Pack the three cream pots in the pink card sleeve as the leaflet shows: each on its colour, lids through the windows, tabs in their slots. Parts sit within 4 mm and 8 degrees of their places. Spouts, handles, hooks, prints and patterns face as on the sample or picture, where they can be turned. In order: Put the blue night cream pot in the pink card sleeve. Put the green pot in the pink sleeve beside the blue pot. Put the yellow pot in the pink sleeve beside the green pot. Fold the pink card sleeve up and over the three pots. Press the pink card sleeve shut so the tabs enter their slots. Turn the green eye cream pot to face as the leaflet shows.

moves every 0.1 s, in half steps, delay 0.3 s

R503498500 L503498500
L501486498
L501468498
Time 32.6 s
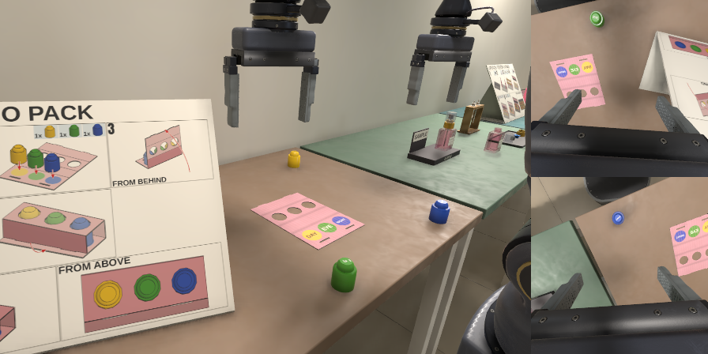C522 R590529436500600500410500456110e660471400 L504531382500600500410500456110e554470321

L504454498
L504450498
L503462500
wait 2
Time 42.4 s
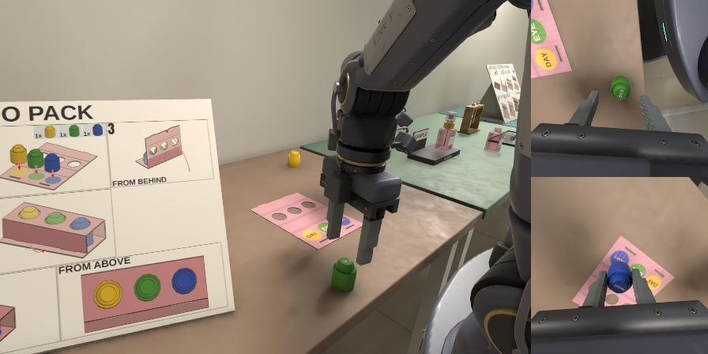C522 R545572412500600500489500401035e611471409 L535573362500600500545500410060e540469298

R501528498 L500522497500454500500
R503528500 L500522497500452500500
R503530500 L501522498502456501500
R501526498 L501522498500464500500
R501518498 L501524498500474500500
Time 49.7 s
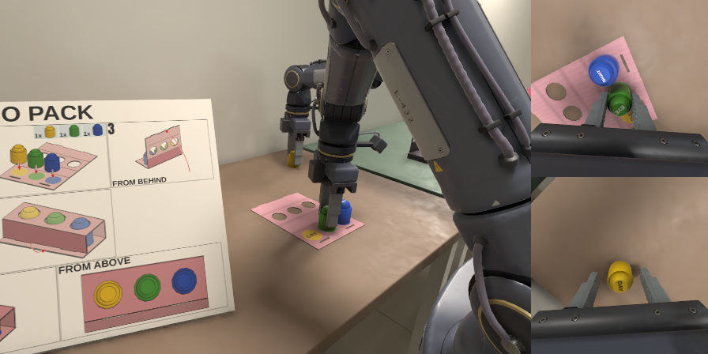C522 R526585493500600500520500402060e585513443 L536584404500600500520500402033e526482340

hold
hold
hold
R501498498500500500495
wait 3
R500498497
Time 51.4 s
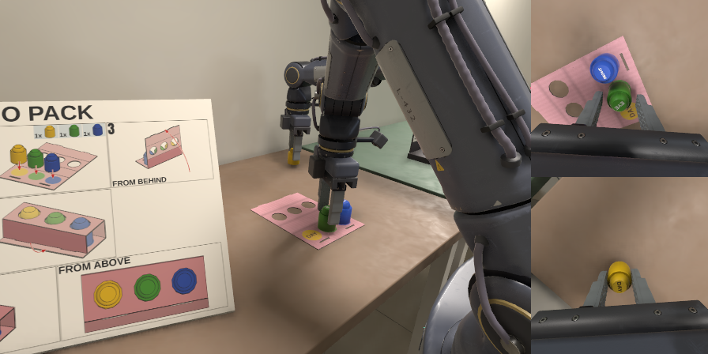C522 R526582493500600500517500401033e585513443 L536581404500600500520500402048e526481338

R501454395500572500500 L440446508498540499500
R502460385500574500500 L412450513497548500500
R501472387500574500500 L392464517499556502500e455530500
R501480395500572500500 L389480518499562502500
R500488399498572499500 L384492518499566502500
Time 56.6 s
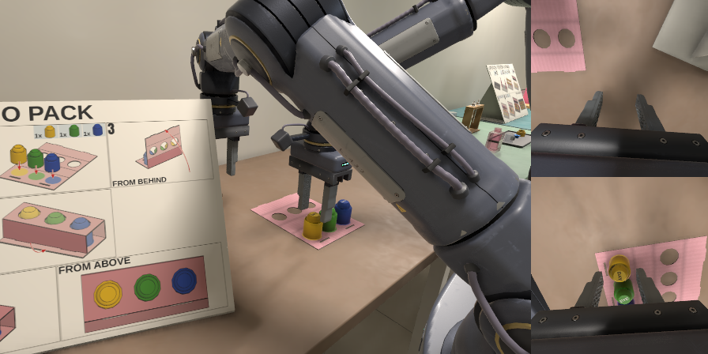C522 R528576397499600499439500579048e592475382 L481567414498600499419498442048e507498340

R562508551463496545500 L580524567e521524558
R560506547463498545500e586502596 L572526560
R555506543465498544500e565512583 L565528554500500500500
R552514540465496544500e544524583 L562532551
R550522541465496544500 L560534550
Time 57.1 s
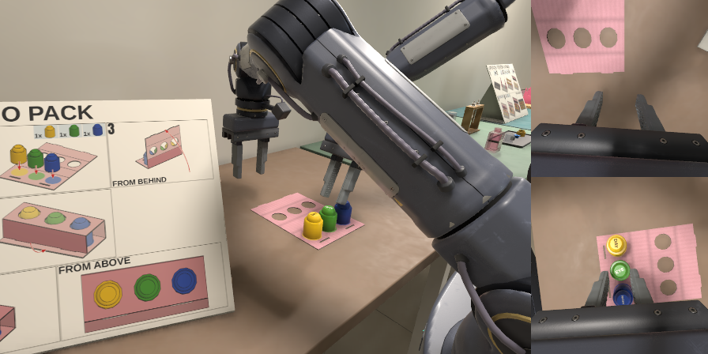C522 R539573406467590472437501578030e613469403 L497571428498600498419497442048e511501351

R544528535467496541500 L554534544
R536530532473496537500 L545530537
R524524521482498527500 L527520521
L512508508
L503500500
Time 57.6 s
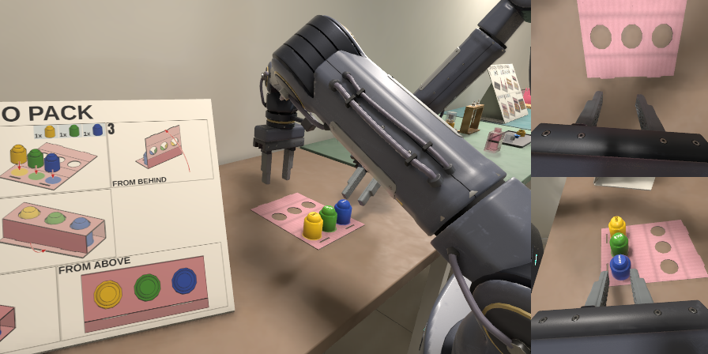C522 R551579417440560447435501576030e623476425 L512580441498600498419497442048e518508364

hold
hold
R501500498500500500500
hold
L498498496
hold
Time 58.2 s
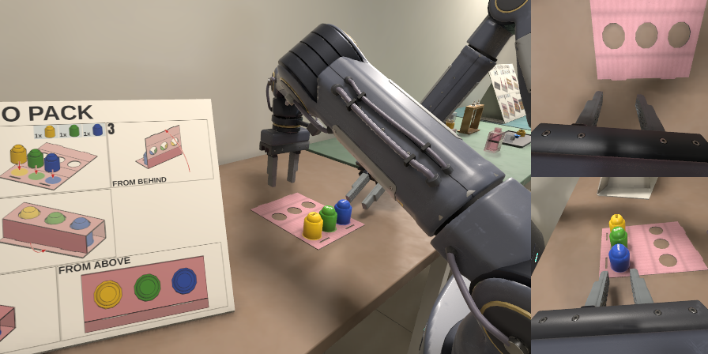C522 R553581419435552444434500575030e622481433 L514582444498600498419497442048e520510367

hold
hold
R486506485 L502512494
R473514476500498500500 L504526493
R476518476 L504530493
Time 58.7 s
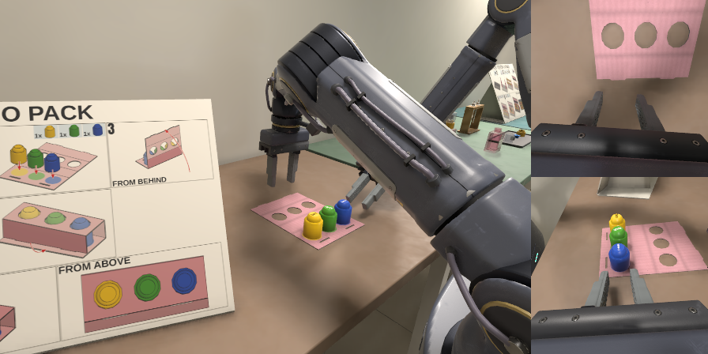C522 R553581419435551444434500575030e622481433 L514582443498600498419497442048e520510367

R485520487 L504524495
R494524492 L505514494
R498528496 L505508491
R501520498 L506504490
R503520500 L506502490
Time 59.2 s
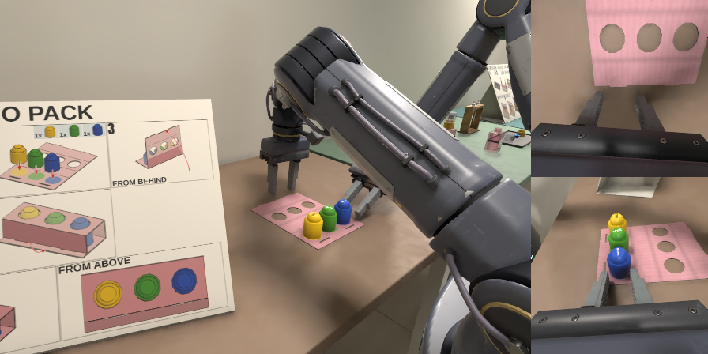C522 R549585415436551443433500575030e617484435 L515588443498600498419497442048e519511367

L505500491
L507498492
L507492492
L507482492
L508474491
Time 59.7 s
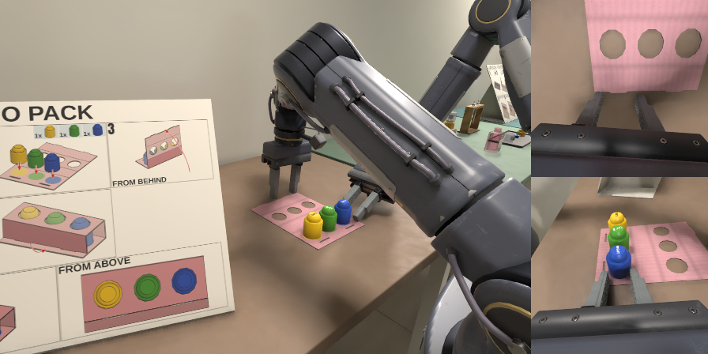C522 R548586415435549442433500574030e616486437 L516589441498600499419498441048e519510366

L508472491500502497500
L509474489502502491500
L511478488506502484500
L511482488511502478500
L509486489517498475500e455502458
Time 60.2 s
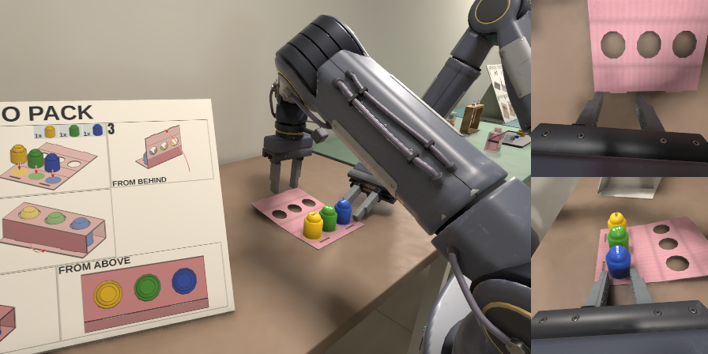C522 R548586415435548442433500574030e616486438 L516584441497600500419498441048e519507365

L504488493520492475500e454504455
L504492493518486476500
L504492495512478484500
L498490499507468492500
L494490500500458500500
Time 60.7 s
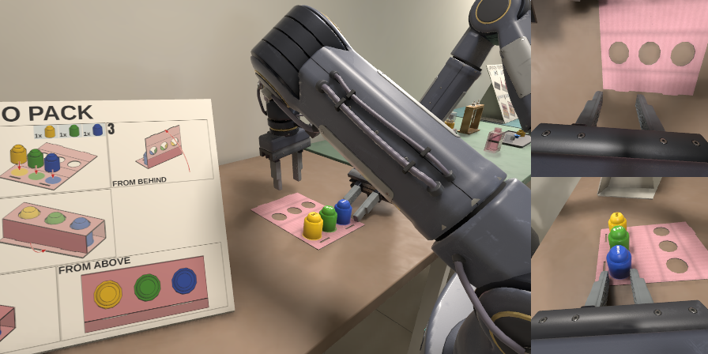C522 R548586414435548442433500574030e616486438 L518580439515598512422519440048e511506355

L492490501496456505500
L494494500496472502500
L498498499499490502500
L498500499500498500500
hold
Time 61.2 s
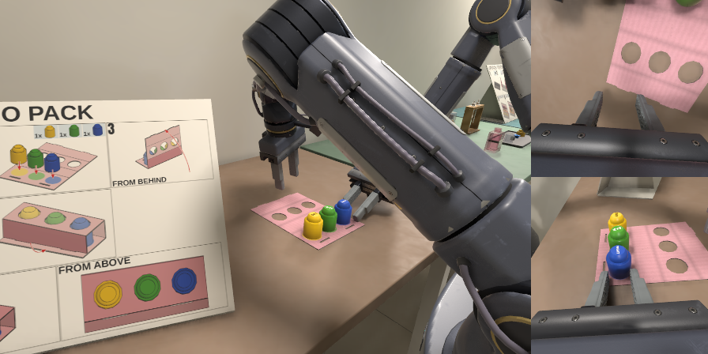C522 R548586414435549442433500574030e616486437 L517578439515596522444527421048e510502350

L500498500499502502500
L499502502493512505500
L498508506486522509500
L493514515479536518500
L490514518475546523500
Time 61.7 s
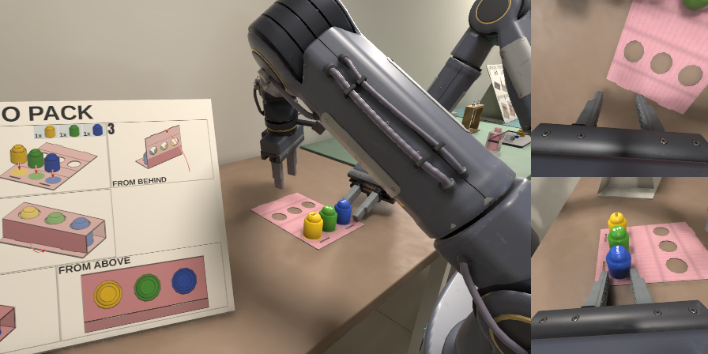C522 R548586414435549442433500574030e616486437 L517578439514597522448525419048e511501351

L491512516477542523500
L491508511486530519500
L495504506492516512500
hold
hold
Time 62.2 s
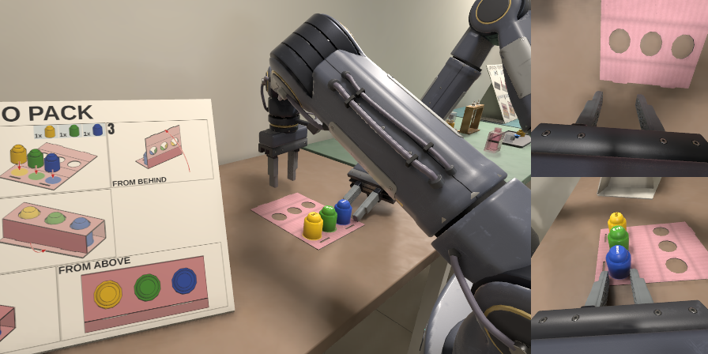C522 R548586415435548442433500574030e616486437 L515581442503600501423503436048e518508364

hold
L501514496
L504528495
L505530494
L504522495
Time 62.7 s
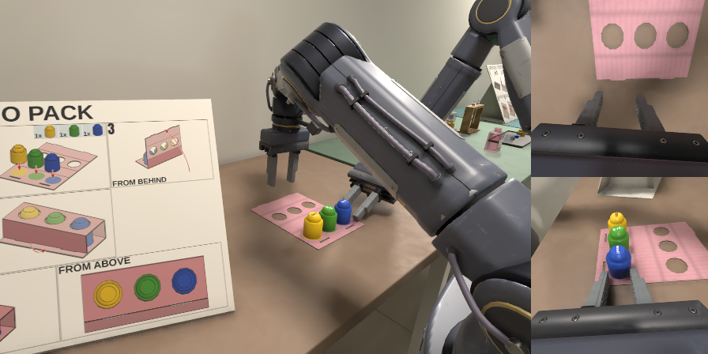C522 R548586414435549442433500574030e616486437 L514582443498600498419497442048e521510367

L504516493
L505510491
L508504488
L511502488
L509500489
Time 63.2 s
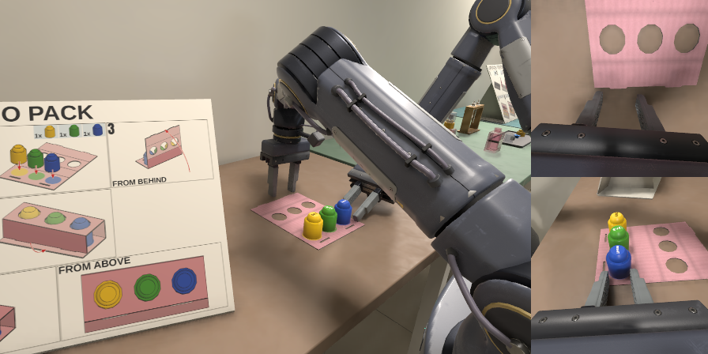C522 R548586414435549442433500574030e616486437 L515588442498600498419497442048e520511367

L509498489498502499500
L509492489
L508484491e495500496
L511476491
L511474491500502494500
